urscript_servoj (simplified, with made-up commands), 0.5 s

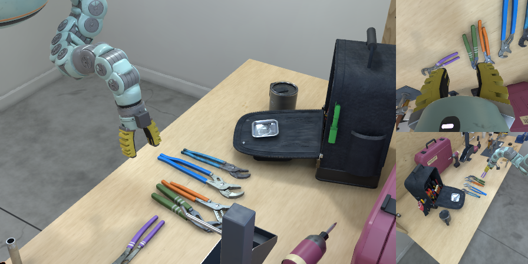R joints 69 4 26 29 57 -33 18, 338 -341 188, 16 -23 -96, 90 44 5, 51. Torso joints 870. Camera 241 -1418 989, 18 80 -58, 98 -22 0
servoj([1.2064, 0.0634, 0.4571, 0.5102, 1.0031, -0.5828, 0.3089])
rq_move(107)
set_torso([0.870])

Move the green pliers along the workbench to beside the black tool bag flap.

servoj([1.2342, 0.0524, 0.2944, 0.5105, 0.6839, -0.5906, 1.1192])
rq_move(112)
